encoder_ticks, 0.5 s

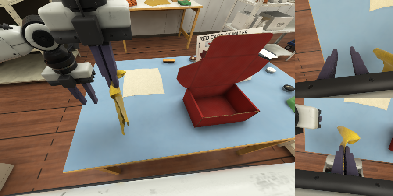R joints 128 1 -99 83 -51 88 -103, 371 65 282, 0 0 -100, 3 -100 0, 3. L joints 94 48 -89 108 94 -93 63, 438 207 127, 0 0 -100, 4 -100 0, 35. Torso joints 325. Base. Head -6 52. Camera 145 -7 488, 62 -6 -78, -10 -100 0
3505,2058,925,2994,1463,3049,872,3,3120,2591,1040,3278,3117,985,2761,35,325,0,0,2048,1984,2636

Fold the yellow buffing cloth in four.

3505,2058,925,2994,1464,3049,872,2,3120,2591,1040,3278,3117,985,2761,35,325,0,0,2048,1984,2636
